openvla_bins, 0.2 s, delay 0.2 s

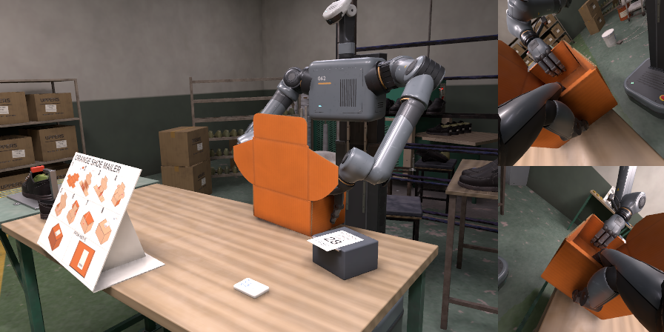R 91 116 1407, 5 98 18, 68 10 -73, 22, tips 17 32 122, 26 70 125, 6 71 125, -15 70 120. L 254 164 1232, 4 98 21, 65 13 -74, 4, tips 17 -39 123, 25 -59 124, 6 -60 124, -14 -59 120. Base. Camera 1239, -4 -98 -21

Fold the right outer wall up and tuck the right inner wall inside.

128 127 128 125 128 126 0 129 131 127 128 126 128 128 126 128 128 127 128 128 128 128 128 128 128 0 128 128 128 128 128 128 128 128 128 128 128 128 128 128 128
